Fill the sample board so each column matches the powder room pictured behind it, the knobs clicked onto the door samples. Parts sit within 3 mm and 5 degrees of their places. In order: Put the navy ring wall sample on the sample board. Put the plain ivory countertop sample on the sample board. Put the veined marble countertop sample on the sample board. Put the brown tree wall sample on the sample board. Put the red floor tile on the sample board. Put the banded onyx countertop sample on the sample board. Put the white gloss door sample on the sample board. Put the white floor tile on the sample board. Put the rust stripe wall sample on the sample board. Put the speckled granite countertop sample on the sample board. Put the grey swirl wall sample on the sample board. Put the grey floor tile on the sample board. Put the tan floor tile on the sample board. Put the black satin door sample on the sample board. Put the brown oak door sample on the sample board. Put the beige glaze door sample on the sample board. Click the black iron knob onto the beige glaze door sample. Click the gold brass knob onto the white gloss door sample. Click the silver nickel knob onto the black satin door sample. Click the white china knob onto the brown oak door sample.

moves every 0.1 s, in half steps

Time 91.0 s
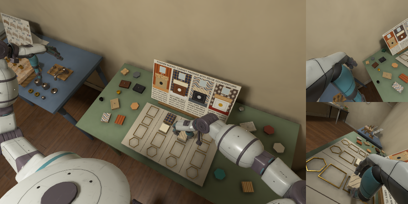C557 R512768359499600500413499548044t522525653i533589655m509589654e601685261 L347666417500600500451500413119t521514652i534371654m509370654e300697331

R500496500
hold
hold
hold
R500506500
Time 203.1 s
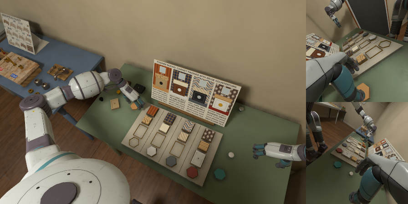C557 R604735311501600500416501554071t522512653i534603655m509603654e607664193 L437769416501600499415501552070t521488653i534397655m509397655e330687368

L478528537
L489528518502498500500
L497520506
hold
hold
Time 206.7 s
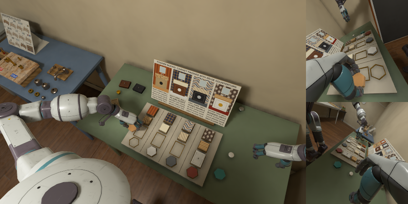C557 R604735311501600500416501554071t522512653i534603655m509603654e607664193 L437766370500600500401500512048t522477653i534409655m509408655e307675350

L503504409498480500500
L504508426500484500500
L502514450500490500500t501473494
L501518470498494498500
L500512488
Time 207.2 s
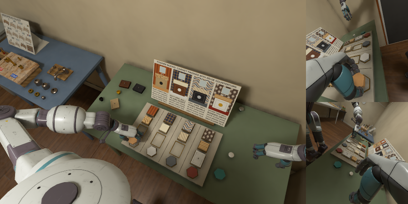C557 R604735311501600500416501554071t522512653i534603655m509603654e607664193 L438769353501600500400501499048t521477653i533409655m509409655e304675347

Lt502472494e505494505
hold
hold
hold
L498506498
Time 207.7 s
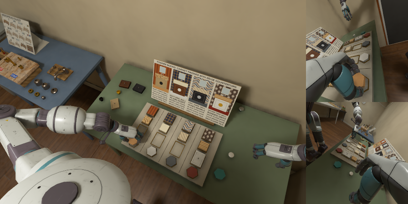C557 R604735311501600500416501554071t522512653i534603655m509603654e607664193 L438769352501600499400501499048t521477653i533409655m509409655e305674347

L498512498
L498518498500500502500
L498520498
L500516500
L500512500
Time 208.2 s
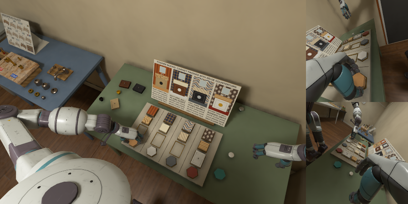C557 R604735311501600500416501554071t522512653i534603655m509603654e607664193 L437774352501600499400501499048t521477653i533409655m509409655e306676348

L500510500
L500508500
L500508500
L498506500500500500500t502470493
L498506500
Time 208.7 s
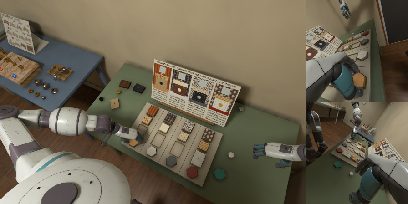C557 R604735311501600500416501554071t522512653i534603655m509603654e607664193 L438775352501600500400501499048t521477653i533409655m509409654e306676348

hold
Lt501476495i499511498m500511497
Lt500492499i500504499m500504499
L500504500t500501500i500499500m500499500
hold
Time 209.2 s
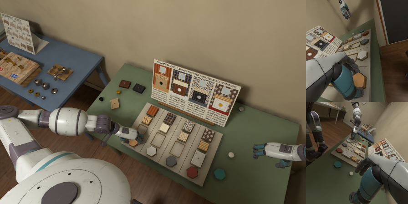C557 R604735311501600500416501554071t522512653i534603655m509603654e607664193 L438775352502600500400502499050t521479653i533409654m509409653e306676348

Li500499500m500499501
Lt500499500i500499500m500498501
Lt500502500i500497500m500496501
Lt500505499i500493500m500492500
L500496500t500509500i500490500m500489500
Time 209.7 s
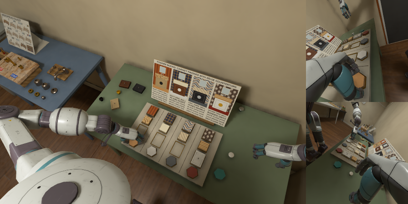C557 R604735311501600500416501554071t522512653i534603655m509603654e607664193 L437775352501600499400501499057t521482653i533405655m509404654e306677348

L500484500t500508500i500490500m500490500
L500470500
L499464504m500498500
L500468512500496500500
L501478533500490500500
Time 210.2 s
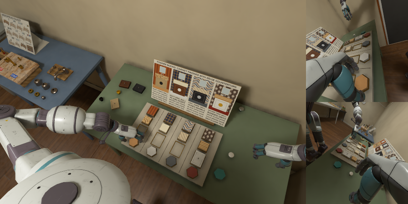C557 R604735311501600500416501554071t522512653i534603655m509603654e607664193 L437768353501600500400501498075t521490653i533395655m509395654e304673347

L501488553500486502500
L504494576500480502500
L505496592500474500500t500499500
L503498602500472500500
L503498606500472500500
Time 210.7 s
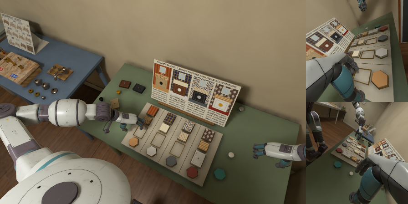C557 R604735311501600500416501554071t522512653i534603655m509603654e607664193 L438767373500600499402500479074t521489653i533395655m509395654e306674349

L503500606502470500500
L504500606502470500500
L504502606502470500500
L504500608502470500500
L502500608502470500500e526514525
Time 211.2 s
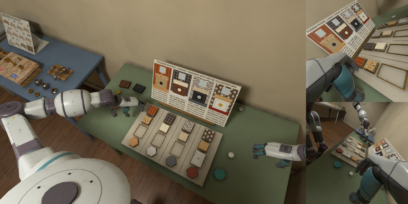C557 R604735311501600500416501554071t522512653i534603655m509603654e607664193 L439767402500600498412499453074t521489653i533395655m509395654e312679355

L504498606502470498500e532514528
L504500606502470500500
L503502606504470501500
L503500606504470501500
L503500606502470500500
